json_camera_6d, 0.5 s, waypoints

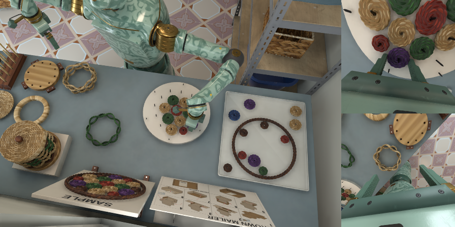R -539 -331 1091, 1 41 91, -69 -66 30, 110. L 107 48 1181, 1 40 91, 38 -85 37, 57. Base. Camera 1140, -1 -40 -92
{"right": {"position": [-0.539, -0.331, 1.091], "rotation": [-0.728, 0.630, -0.271, -0.685, -0.662, 0.304], "gripper": 0.110}, "left": {"position": [0.107, 0.048, 1.181], "rotation": [-0.927, -0.339, 0.163, 0.376, -0.850, 0.370], "gripper": 0.057}, "base": [0.000, 0.000, 0.000]}

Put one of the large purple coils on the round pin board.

{"right": {"position": [-0.539, -0.331, 1.091], "rotation": [-0.728, 0.630, -0.271, -0.685, -0.662, 0.304], "gripper": 0.110}, "left": {"position": [0.107, 0.049, 1.184], "rotation": [-0.927, -0.339, 0.163, 0.376, -0.850, 0.370], "gripper": 0.049}, "base": [0.000, 0.000, 0.000]}
